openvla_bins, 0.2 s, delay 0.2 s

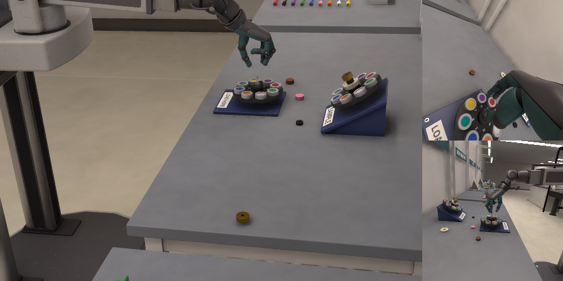R 129 -226 2000, 6 89 45, 97 -17 20, 29, tips 15 26 122, 24 69 124, 7 70 123, -8 31 78, -18 32 70. Base. Camera 831, -7 -89 -45

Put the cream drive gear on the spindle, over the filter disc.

162 126 128 128 138 132 138 128 128 128 128 128 128 128 128 128 128 128 128 128 128 128 128 128 128
